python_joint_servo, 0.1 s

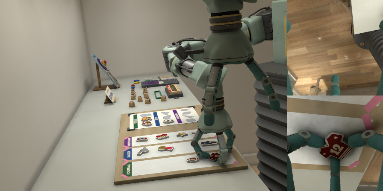R joints 80 10 -95 99 -133 103 100, 433 27 832, 0 0 -100, -74 67 0, 42, tips 0 -28 133, 26 15 132, -25 14 132. L joints 111 44 -100 89 -114 117 -84, 530 275 1057, 0 0 -100, 0 -100 0, 142, tips 0 82 147, 71 -41 147, -71 -41 147. Torso joints 344. Base. Camera 893 867 1251, -29 -93 -22, -94 32 -11
right.servo_j([1.390, 0.173, -1.656, 1.727, -2.329, 1.793, 1.742])
right.gripper.move(0.042)
right.move_thumb(0.000, -0.028, 0.133)
right.move_index(0.026, 0.015, 0.132)
right.move_middle(-0.025, 0.014, 0.132)
left.servo_j([1.930, 0.763, -1.737, 1.552, -1.998, 2.037, -1.473])
left.gripper.move(0.142)
left.move_thumb(0.000, 0.082, 0.147)
left.move_index(0.071, -0.041, 0.147)
left.move_middle(-0.071, -0.041, 0.147)
torso.move(0.344)
base.move(0.000, 0.000, 0.000)

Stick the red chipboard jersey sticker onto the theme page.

right.servo_j([1.392, 0.172, -1.656, 1.729, -2.328, 1.796, 1.743])
right.gripper.move(0.026)
right.move_thumb(0.000, -0.021, 0.130)
right.move_index(0.018, 0.010, 0.128)
right.move_middle(-0.017, 0.010, 0.129)
